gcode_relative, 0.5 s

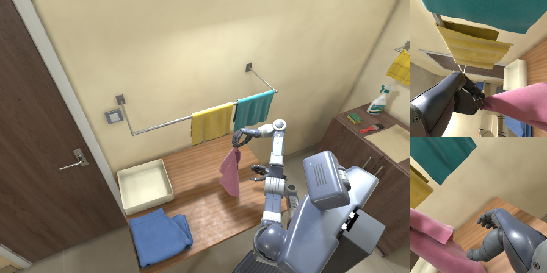R 429 -193 955, 78 58 -21, 60 -80 -1, 67, tips 15 5 125, 21 88 125, 4 88 125, -13 89 122, -28 90 109. L 515 -103 1207, 9 75 -66, -90 -21 -37, 1, tips 16 -37 125, 22 -52 126, 4 -53 126, -12 -47 122, -28 -49 109. Base. Camera 9 609 2159, 50 -48 -72, -69 -72 0

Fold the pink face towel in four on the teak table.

T1 G91 G1 X0.0 Y0.0 Z0.0 A0.0 B0.0 C0.0 S67.1
T2 G91 G1 X0.0 Y0.0 Z0.0 A0.0 B0.0 C0.0 S0.0
